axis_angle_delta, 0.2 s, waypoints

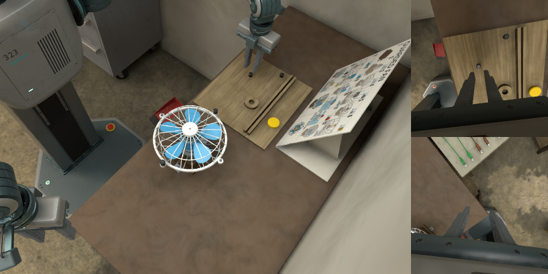R 510 -268 239, 0 0 -100, -72 -70 0, 51. L 491 513 74, 0 -1 -100, 100 0 0, 24. Base. Camera 841 -210 952, -29 40 -87, 78 63 3

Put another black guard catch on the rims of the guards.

right position: 0.0 0.0 0.0; rotation: -0.76 -0.65 -0.07 0.5
left position: -0.1 0.9 -0.3; rotation: 0.64 0.35 0.69 0.6
base: 0.0 0.0 0.0
